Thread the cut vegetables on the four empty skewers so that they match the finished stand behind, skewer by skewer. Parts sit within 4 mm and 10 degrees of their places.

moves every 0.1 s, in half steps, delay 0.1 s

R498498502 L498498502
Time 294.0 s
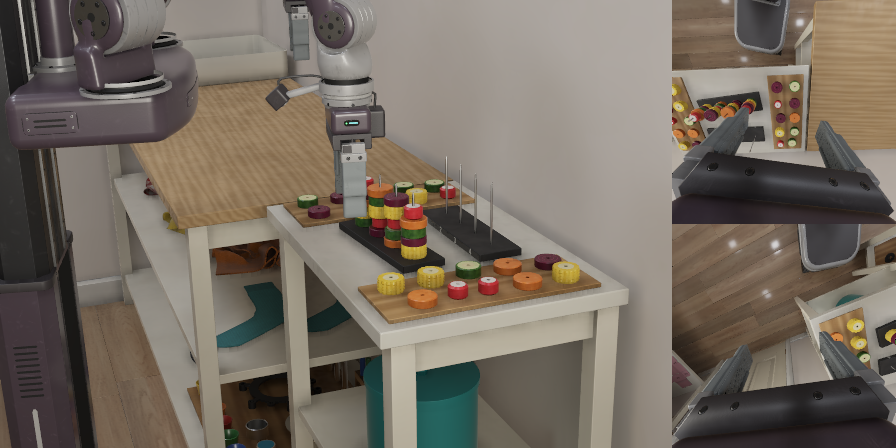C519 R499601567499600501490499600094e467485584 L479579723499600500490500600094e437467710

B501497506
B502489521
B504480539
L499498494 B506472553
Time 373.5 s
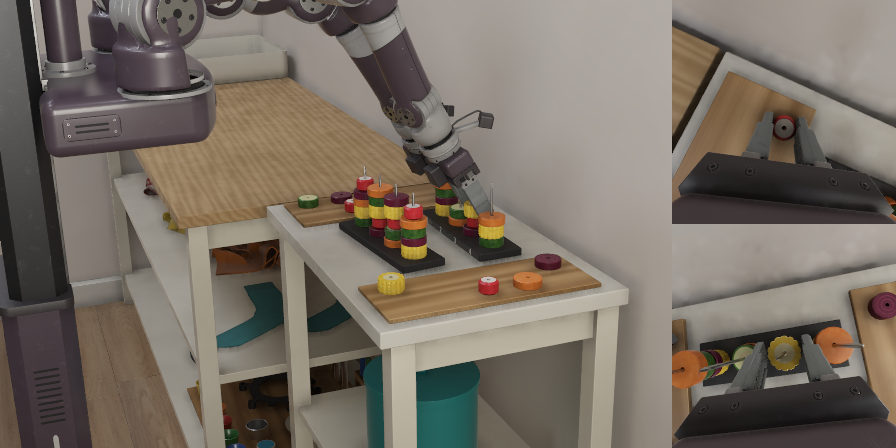C519 R557644679547587515532499405049e498535647 L550654740542587527554500416031e484550712

R476450489 L495444496
R467438479500500500507 L492428493
R455428462500502500500 L490408481500504500500
R444428445500506500500 L489398468500508500500
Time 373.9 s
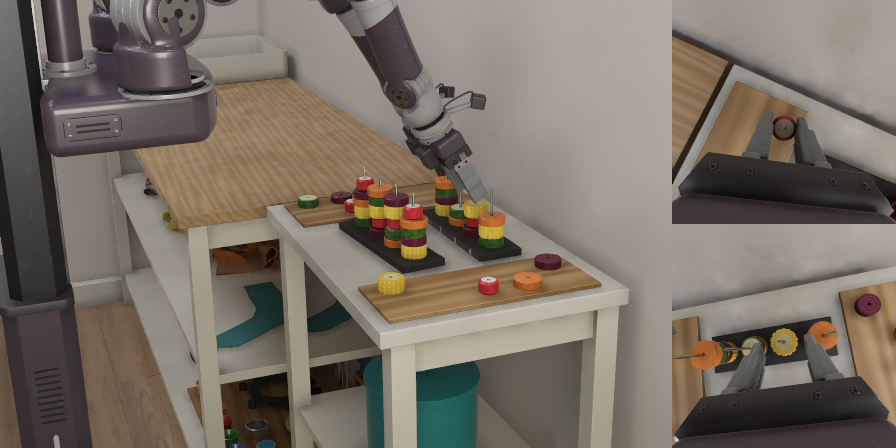C519 R552633677547587516532500405056e495526645 L550643739542587527553500415031e484540712

R437440427500512500500 L484402445500512500500
R434456413499516502500 L480418422500516500500
R435472405499520502500 L478440404500520500500
R437484400499524502500 L477458395500520500500
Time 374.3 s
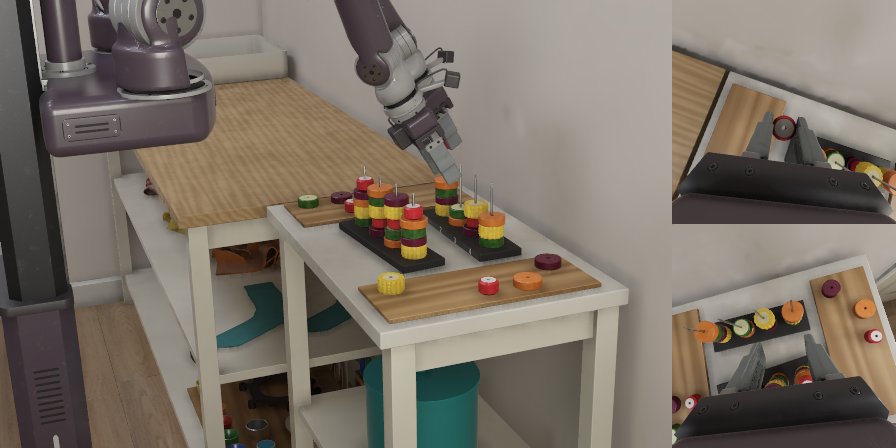C519 R540621662549586512524500403056e486512636 L548624727545587523545500411031e482520706

R438496398499526502500 L476476388500518500500
R440504398498526499500e480482467 L476490386500516500500
R441514401498524499500 L478498398497512501500
R444526404497522501500 L485502415
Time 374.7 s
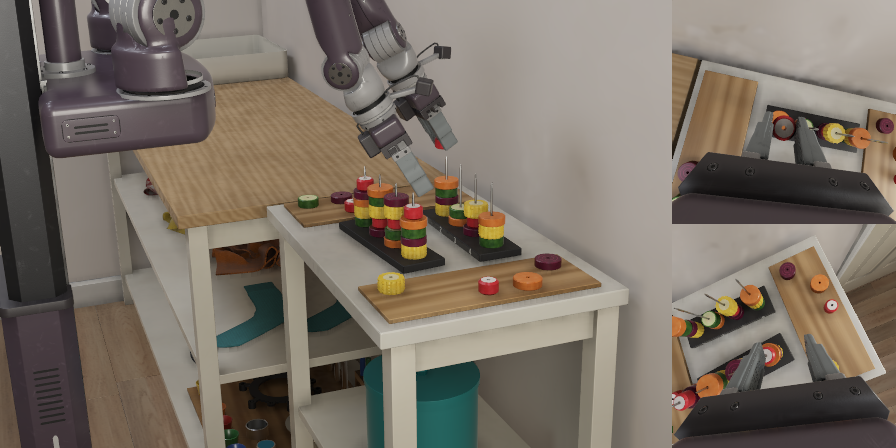C519 R528621642550586504507500400056e478506627 L544620705547586517534501406031e479512694

R448544410497518501500 L488504436
R453562420498514499500 L488504451
R463570444500508500500e518560487 L492502469
R477570466 L494502483
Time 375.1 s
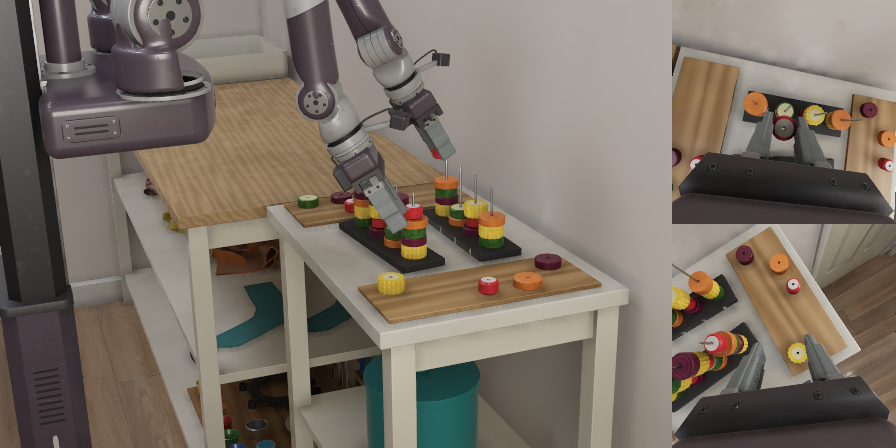C519 R518631625550586498495500400056e475511620 L542621692547587516532500405031e478512686

R489560485e536554511 L496502492
R493546495
R496528499
R498516499
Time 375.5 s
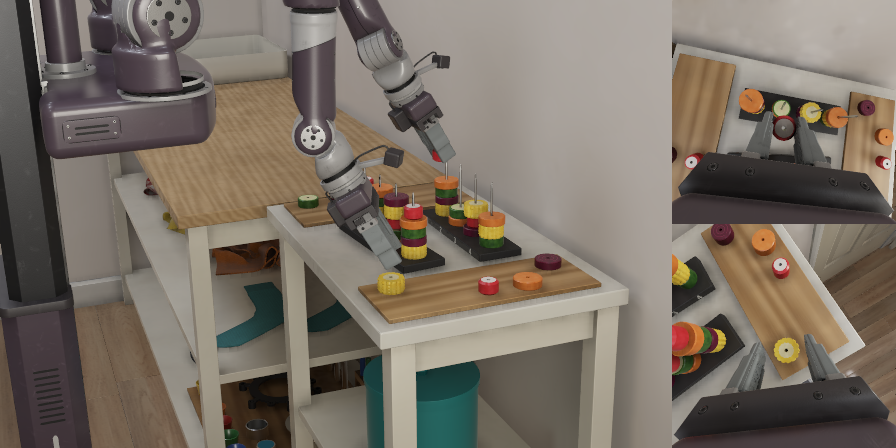C519 R516643622550587497495500400056e482523621 L542621691547587516532500405031e478512684

hold
hold
hold
hold
hold
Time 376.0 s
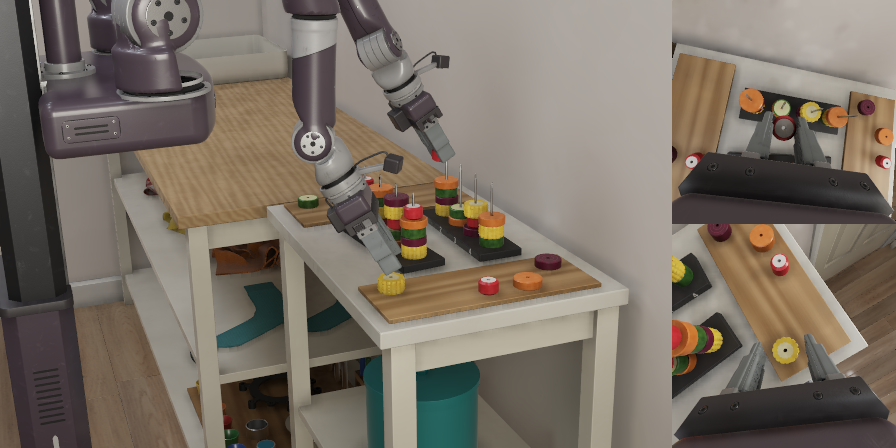C519 R516644622550587498495500400056e482525621 L542621691547587516532500405031e478512684

R497498501
R497498503 L499498502
hold
hold
L497498501
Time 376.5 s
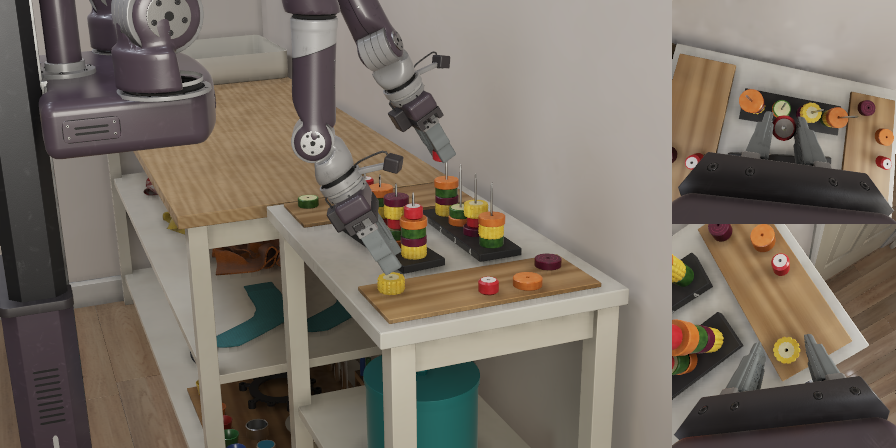C519 R516644622550587498495500400056e482525622 L542621691547587516532500405031e478512684

hold
R499500502 L499498502
R500510500 L509498505
R500524500 L519498507
R498534499 L530500511
R498536499 L536502513
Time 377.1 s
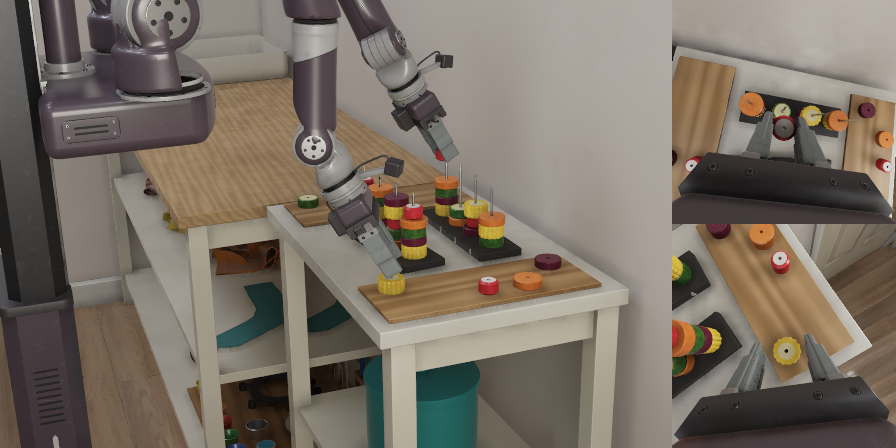C519 R516647622550587497495500400056e483527622 L544621692547587516532500405031e479513685

R498530499 L530506511
R497520501 L519508507
R497510501 L507508503
R496504499500502500497 L499510502
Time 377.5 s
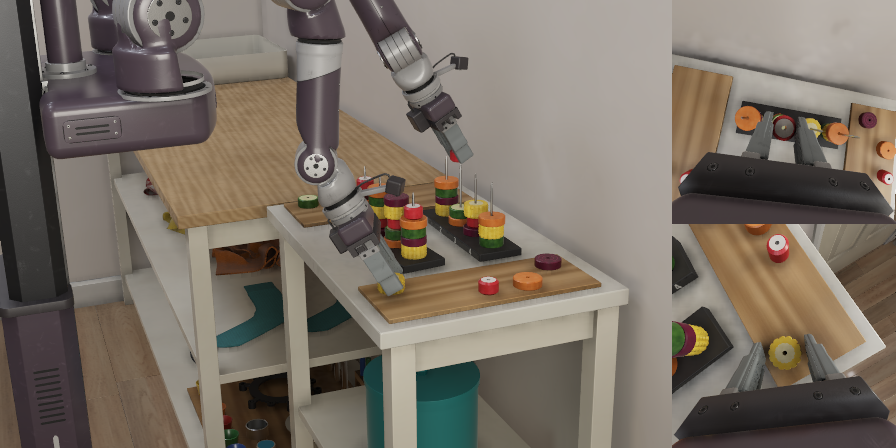C519 R516653622550587497495500400056e484534622 L551623694547587516532500405031e483516686

L497514501
R497500501500500500497 L498520499
L498526499
R499500502500500500497 L498534499
